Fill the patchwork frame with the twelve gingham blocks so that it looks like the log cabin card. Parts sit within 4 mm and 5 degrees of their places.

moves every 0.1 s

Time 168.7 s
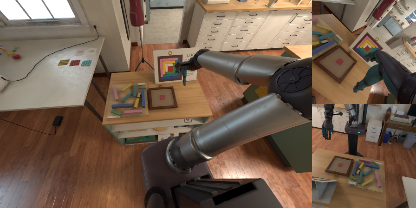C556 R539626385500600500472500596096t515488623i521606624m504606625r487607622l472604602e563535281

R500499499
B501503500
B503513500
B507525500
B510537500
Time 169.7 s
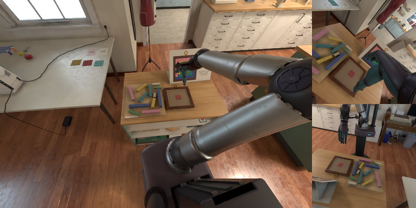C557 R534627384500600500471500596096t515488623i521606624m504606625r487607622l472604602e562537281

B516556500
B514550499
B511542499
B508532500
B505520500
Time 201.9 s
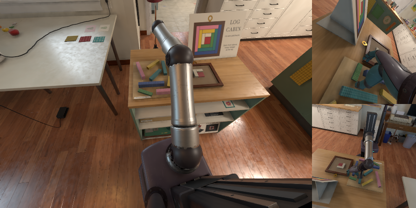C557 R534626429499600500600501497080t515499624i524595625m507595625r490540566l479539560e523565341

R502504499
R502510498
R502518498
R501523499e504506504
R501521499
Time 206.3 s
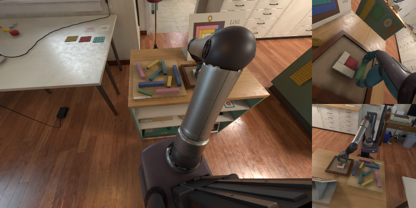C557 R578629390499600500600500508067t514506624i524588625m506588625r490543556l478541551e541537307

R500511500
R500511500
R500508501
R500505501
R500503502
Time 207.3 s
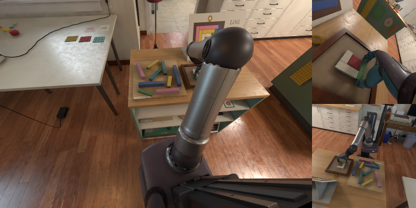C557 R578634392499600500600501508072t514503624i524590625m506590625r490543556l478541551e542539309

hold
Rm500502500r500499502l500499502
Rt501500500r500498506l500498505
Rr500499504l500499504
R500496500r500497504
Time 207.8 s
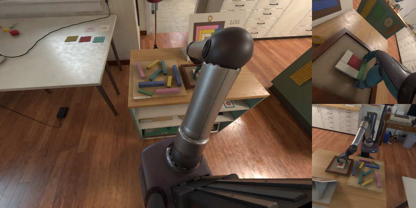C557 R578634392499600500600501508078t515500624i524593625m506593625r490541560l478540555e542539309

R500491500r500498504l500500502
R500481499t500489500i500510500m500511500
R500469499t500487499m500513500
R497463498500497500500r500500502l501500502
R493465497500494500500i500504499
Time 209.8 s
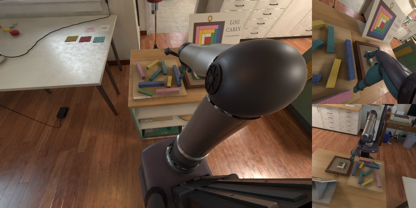C557 R543619381500600500548500588096t515488623i524606624m506606625r490540566l479539560e532529276

R470500489500475500500
R469499489501474501500
R470499489501474501500
R470499489501474500500
R470500489500474500500
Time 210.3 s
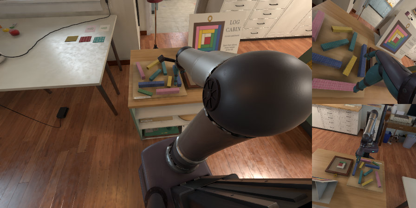C557 R531619376500600500514500599096t515488623i524606624m506606625r490540566l479539560e529528270

R469499489500474500500
R469499489500474500500
R469500489500474500500
R469499489500474501500
R469499490500474501500
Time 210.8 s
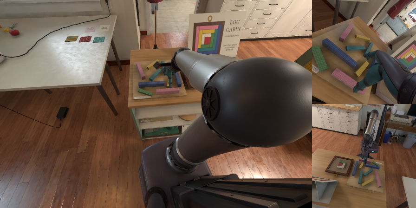C557 R518619372500600500478500598096t515488623i524606624m506606625r490540566l479539560e528528267

R469499490500474501500
R469499489500474500500
R469500489500474500500
R469499489501474500500
R469500489500474501500
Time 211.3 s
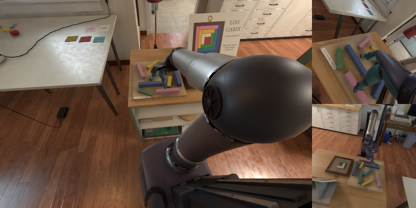C557 R505619368500600500445500583096t515488623i524606624m506606625r490540566l479539560e528528268

R469500489500474501500
R470500489500475501500
R470499489500475501500
R469499489500475501500
R471503489500475500500
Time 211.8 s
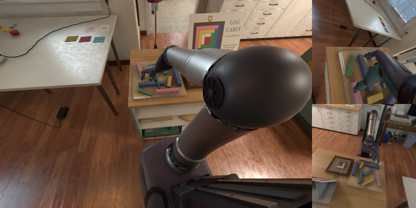C557 R493619364500600500419500559096t515488623i524606624m506606625r490540566l479539560e530528272

R473511490500477500500
R478517492500481500500
R484519494500486501500
R490516496500492501500
Re505502510
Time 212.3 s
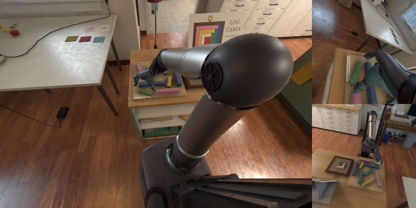C557 R485625361500600500408500539096t515488623i524606624m506606625r490540566l479539560e531529280

R498504498500498500500
hold
hold
hold
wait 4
R501503500
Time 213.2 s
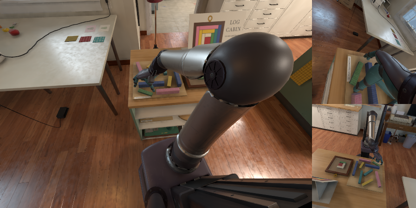C557 R484625361500600500408500538096t515488623i524606624m506606625r490540566l479539560e532529281

R502506501500501500500
R502513501
R501518500
R501520500
R501519500
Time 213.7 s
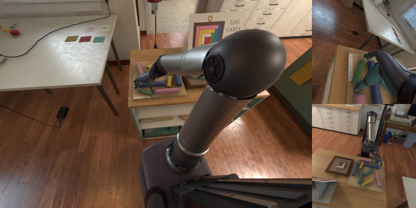C557 R485632362500600500408500539096t515488623i524606624m506606625r490540566l479539560e533530285

R501515499
R500511499t500505501i500495501m500495500
R500506499
Rt500506501i500493501m500495500
R500500498t500505500i500495500m500495500
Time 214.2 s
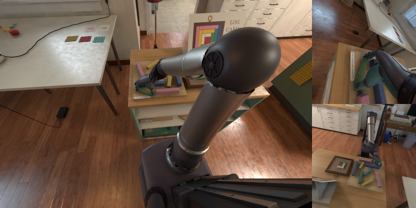C557 R485635362500600500408500539093t515492624i524600625m506601625r490540566l479539560e534530288

Rt500506501i500498500m500499500
Rt500511502i499497501m500497500r500500498l500501498
Rt501516503i499494502m500495501r500500497l501500497
Ri499492502m500493501l501501497
Rt500515502i500490502m500491501r500500497l501501497
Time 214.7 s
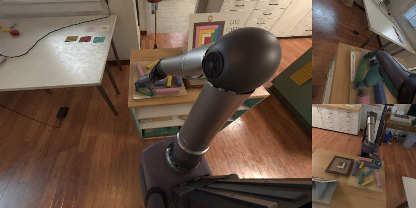C557 R485635361500600500408500539091t515495624i524601625m506601625r490540563l479540557e534530288

Rt500514502r500500497
Rm500492500r500500497l500500498
R501497500t500515502r500500497l500500498
R501492500
R502482500i499492501r500501497l500501498
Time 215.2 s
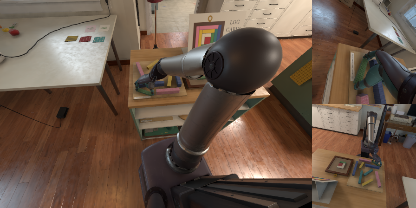C557 R485634361500600500408500539091t515494624i524600625m506600625r491540559l479540553e534530287

R503470500
R509465503500502500500
R519468506500506500500r499501499l500501499
R533477512500510500500
R547487517500514500500
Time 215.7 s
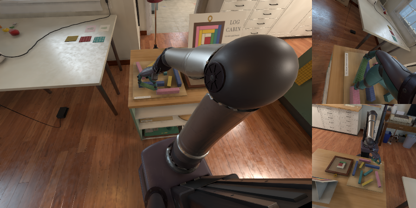C557 R492623364500600500411500545091t515494624i524600625m506600625r490542557l478542552e532529279

R557494522500517500500r500501499l500500499
R564498525500519500500
R568499526500520500500
R569500525500520500500
R570500525500520500500
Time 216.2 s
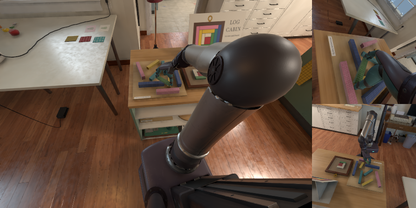C557 R517622374499600500426500567091t515494624i524600625m506600625r490542556l478542551e534529280

R570500526500520500500
R570500526500520500500
R569500526500520499500
R569500526500521499500
R569500526500521499500
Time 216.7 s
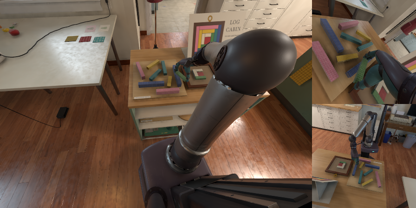C557 R545622384499600500448500585091t515494624i524600625m506600625r490542556l478542551e539531287

R569500526500521500500
R569500525500520500500
R569500525500520499500
R569500525501520499500
R566504525501520499500
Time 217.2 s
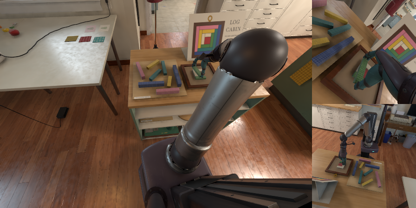C557 R573622395499600500474500597091t515494624i524600625m506600625r490542556l478542551e546534297

R561511522501518499500
R550517518500515500500
R536519513500511500500
R522515508
R512509504501504499500
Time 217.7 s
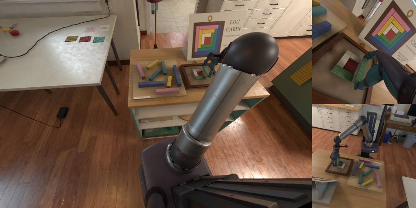C556 R590628403499600500491500600091t515494624i524600625m506600625r490542556l478542551e553539307

hold
hold
R500499499
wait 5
R499499499
hold
hold
R499502499
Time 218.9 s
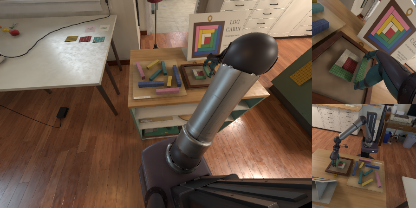C557 R591629401500600500492500600091t515494624i524600625m506600625r490542556l478542551e554540306

R498506499
R498510500
R498510500
R498508500
R497505499
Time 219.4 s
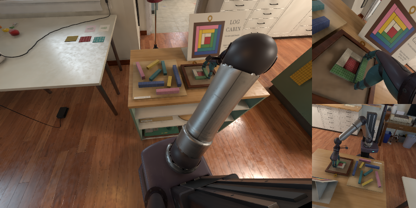C557 R590632402500600500492500600091t515494624i524600625m506600625r490542556l478542551e554541307

R497503499
R497502499t501511501i500494501m499495500
R497500499t500504500i500498500m500498500
Rt500499500i500501500m500501500
Rt500497500i500502500m500503500
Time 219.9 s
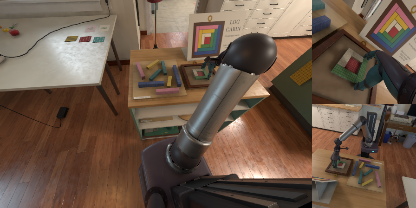C557 R589633402500600500492500600093t514493624i524601625m506601625r490542556l478542551e554541307

R498499499t501496500i500504500m500505500
hold
Ri500502500m500501500r500500503l500499503
Rr500499504
Rr500497504l501498506
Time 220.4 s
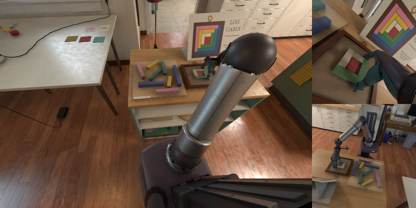C557 R589633402500600500492500600096t515489623i524605625m506605625r490542559l478541553e554541307

R500496499r500499505l500499503
R500491499r500499504l500500503
R500481499500499500500t500511501i500488501m500488500r500500505l501499504
R499470499l501499503
R496464498500497500500t500513500i500489500m500488500
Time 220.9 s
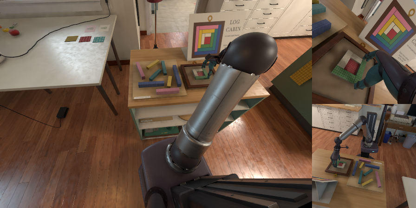C557 R589629402500600500492500600082t515497625i524594626m506595625r490540566l479539559e553540306

R491465496500495500500t500511500i500491499m500488500
R483473494500490500500t500512500i500490500m500488500
R474483492500485500500t500514500i500489500m500488500
R467492490500480500500t500512500i500488500m500488500
R461496489500477500500t500510500i500488500m500493500
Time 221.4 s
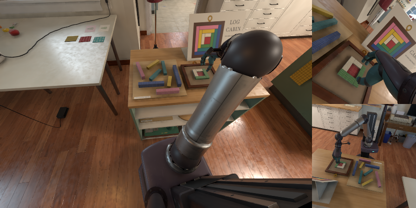C557 R581619400500600500477500597047t515516624i524578626m506577625r490540566l479539559e550537302

R459498489500476501500t500502500i500495500m500495500
R458499488500475501500t500502500i500496500m500497500
R458499488500475501500t500499500m500499500
R458499488500475500500t500505499i500496499m500498499r500500499l500500499
R457499488500475500500t500503500i500499500m500499500r500501500l500500501
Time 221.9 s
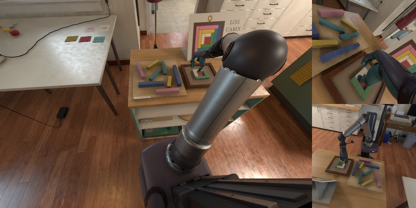C557 R564619396500600500445500584035t515521624i524570625m506572625r490540566l479539559e549536299

R457499488500475500500t500504500i500498500m500498500r500500499l501500500
R458499488500475500500t500499500i500501500m500501500r500500501
R458499488500475501500t499500500i500501500m501500500
R458499488500475501500
R457499488500475501500
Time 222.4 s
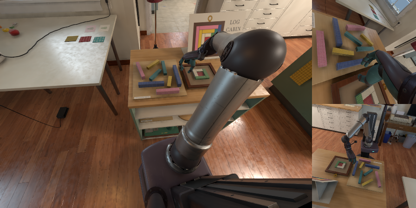C557 R547619391500600500420500560033t515523624i524570625m507571625r490540566l479539559e548536299

R457499488500475500500
R458499488500475500500
R460504488500476500500
R463511490500478500500
R470517491500482500500
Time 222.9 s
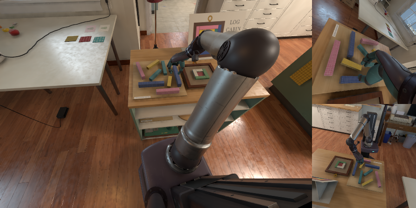C557 R531620387500600500404500529032t515523624i524570625m507571625r490540567l479539559e547536301

R478519493500487501500
R486515495500492501500
R493509497
hold
hold
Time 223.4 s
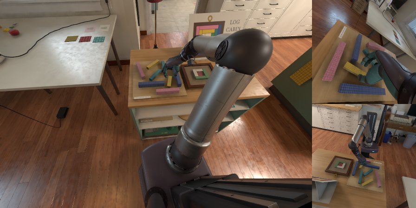C557 R524625385499600500402499517032t515523624i524570625m507571625r490540567l479539559e548538304

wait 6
R501500500
hold
hold
hold
R501503500
R502507501
R502514500
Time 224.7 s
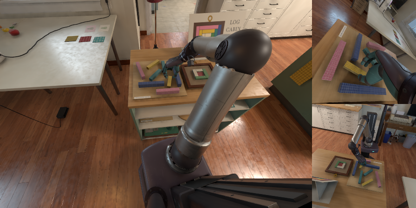C557 R525627386499600500402499517032t515523624i524570625m507571625r490540567l479539559e548538305

R501518500
R500518499
R500513499t500505500i500495500m499495500
R500508499
R500503498t500505500i500495500m500495500
